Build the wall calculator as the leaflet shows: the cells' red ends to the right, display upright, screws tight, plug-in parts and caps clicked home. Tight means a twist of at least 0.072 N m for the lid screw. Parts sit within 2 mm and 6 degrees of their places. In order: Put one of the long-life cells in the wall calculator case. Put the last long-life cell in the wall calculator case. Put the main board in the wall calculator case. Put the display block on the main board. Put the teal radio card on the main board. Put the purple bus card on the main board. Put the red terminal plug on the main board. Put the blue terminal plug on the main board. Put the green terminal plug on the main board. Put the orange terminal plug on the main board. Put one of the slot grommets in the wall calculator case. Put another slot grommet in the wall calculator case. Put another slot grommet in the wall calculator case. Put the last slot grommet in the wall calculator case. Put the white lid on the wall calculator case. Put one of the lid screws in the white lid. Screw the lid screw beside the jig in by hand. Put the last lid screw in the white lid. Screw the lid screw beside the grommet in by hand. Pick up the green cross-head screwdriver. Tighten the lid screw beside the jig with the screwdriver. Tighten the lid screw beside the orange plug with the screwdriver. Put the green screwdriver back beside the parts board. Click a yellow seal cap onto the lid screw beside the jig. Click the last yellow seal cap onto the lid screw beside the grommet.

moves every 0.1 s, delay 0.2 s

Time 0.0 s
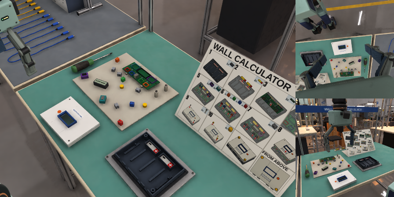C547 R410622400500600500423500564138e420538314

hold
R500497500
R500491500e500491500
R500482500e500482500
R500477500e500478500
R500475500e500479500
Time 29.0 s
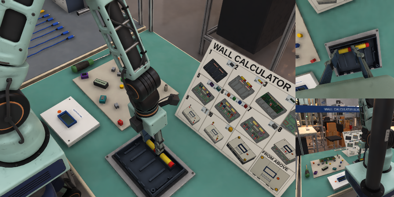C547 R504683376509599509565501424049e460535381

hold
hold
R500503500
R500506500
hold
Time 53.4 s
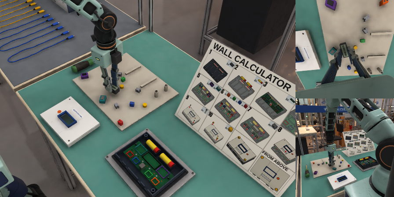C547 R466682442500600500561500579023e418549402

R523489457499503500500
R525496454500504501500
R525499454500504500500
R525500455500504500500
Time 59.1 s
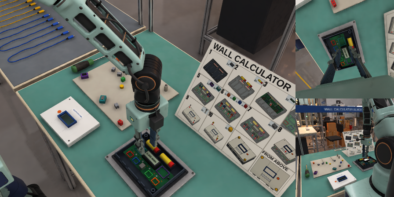C547 R499675372499600500582500558033e439543372

R472500542500514501500
R472500543500514500500
R472500542500514500500
R471500542500514500500
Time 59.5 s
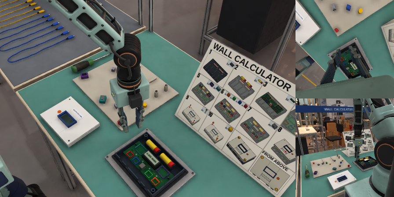C547 R486674390499600500592501539033e429540380

R471500543500514500500
R471500543500514500500
R472501542500514500500
R472501542501514500500
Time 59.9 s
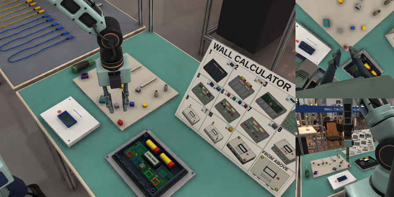C547 R474674408500600500598500518033e418539389

R473501540501513500500
R476502535500512501500e479507518
R481503528500510501500
R489506517501506500500
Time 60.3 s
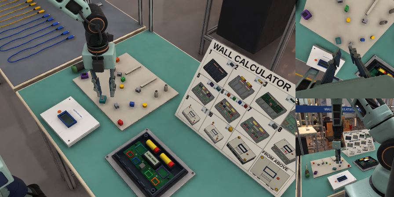C547 R461674426500600500600500498033e408541397

R496508506
hold
R500502501
hold
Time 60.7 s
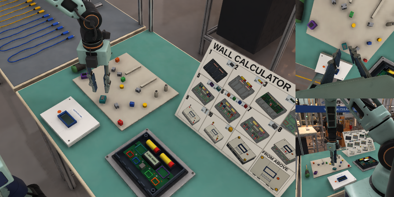C547 R457677432500600500599500490033e403544402

hold
hold
R500507499
R500514500
R500521500
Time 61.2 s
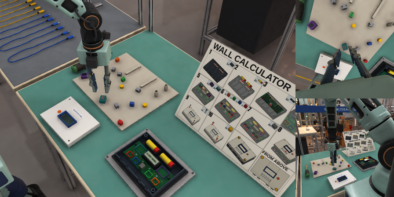C547 R457677432500600500600501490033e404544402

R501523500500501500500
R500519500
R500511500
R499505500
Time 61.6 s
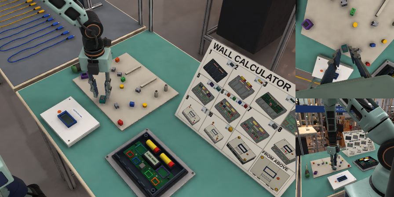C547 R457685432499600500599501490033e407548406

hold
hold
R500499500500500500478
hold
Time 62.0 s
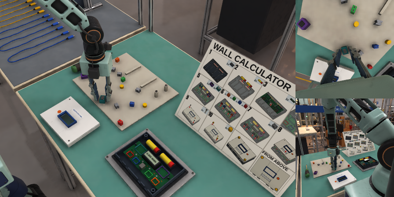C547 R457688432499600500599501489033e408550407

R501500500
hold
hold
hold
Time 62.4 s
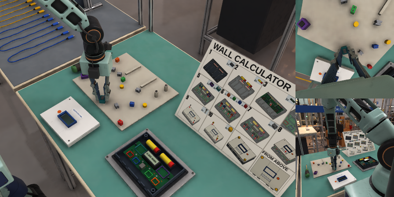C547 R457688432499600500599501489022e408550407

hold
hold
R500494500
R501485499500498500500
R504473493500493500500
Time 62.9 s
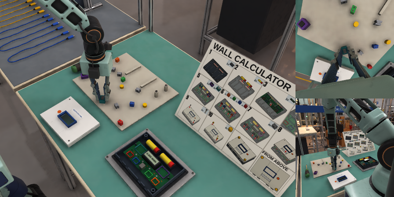C547 R457688432499600500599501489021e408550407

R510465485500488500500
R519470474500485500500
R526480464499483501500
R530491459499483501500
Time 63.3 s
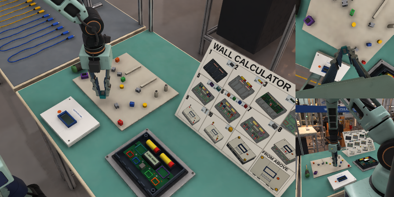C547 R459678429500600500600500499021e406543401

R531497456500483500500
R531500456500483499500
R531500456500484500500
R531500457499484500500
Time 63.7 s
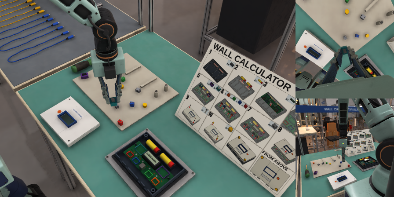C547 R472672412499600500597501525021e415539391

R532501456499483499500
R529504457500483499500
R527507457500484500500
R521513463500487500500
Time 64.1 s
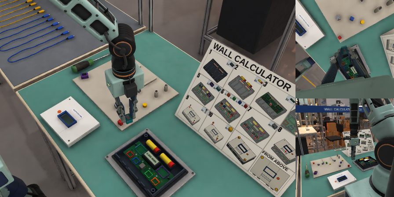C547 R486672393499600500588501548021e426539382

R513517472500491499500
R505516483
R500512492
R499507498
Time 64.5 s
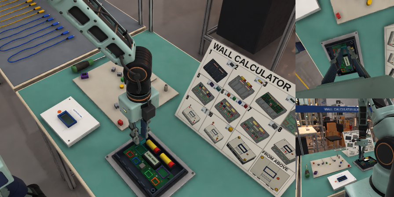C547 R495677377499600501576500564021e436542375

hold
hold
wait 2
R500503499500499501500
R499506498499499501500
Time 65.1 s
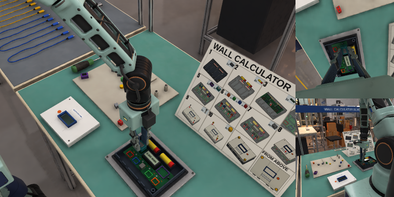C547 R495681375500600501576500565021e438543375

R500507498
R500506500
R500505500
R500505500
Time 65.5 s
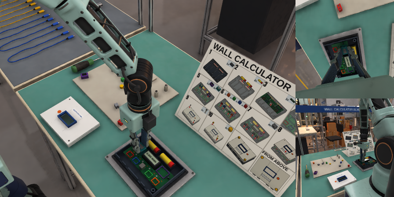C547 R495683375499600500576501565021e440545375

hold
hold
hold
R500500500
R500497500
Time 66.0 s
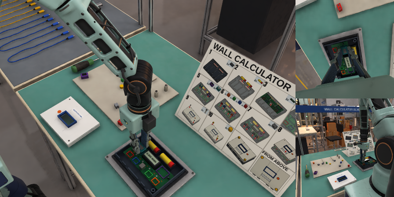C547 R495684375499600500576501565021e440545375

hold
R500497500
hold
hold
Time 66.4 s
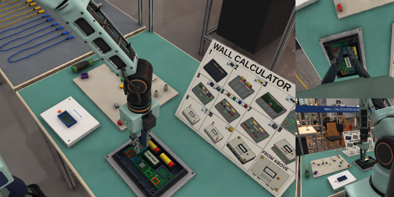C547 R495683375499600500576501565021e440545375

R500500500
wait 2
R500503500
R500506500
R500505500
hold
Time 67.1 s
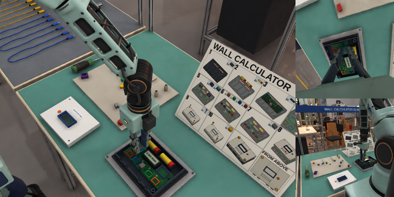C547 R495684375499600500576501565021e440545375

R500502500
R500500500500500501515
R500499500500500501506
R500500500500500500500
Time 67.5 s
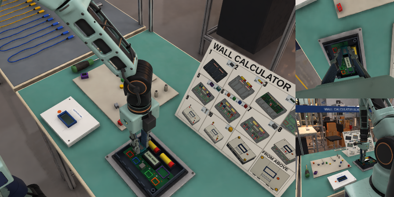C547 R495684375499600500576501565021e440545375

hold
R500498500
R500491500
R499483502500499500506
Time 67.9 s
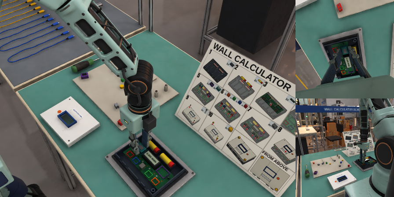C547 R495684375499600500576501565027e440545375

R492477512500494500500
R484475524500489500500
R476482536500486500500
R473492542500485500500
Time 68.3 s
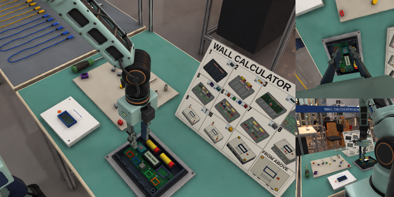C547 R492676378499600500571501570033e436541374

R471498544500485501500
R470499545500485501500
R471500545500485500500
R471500545500484500500
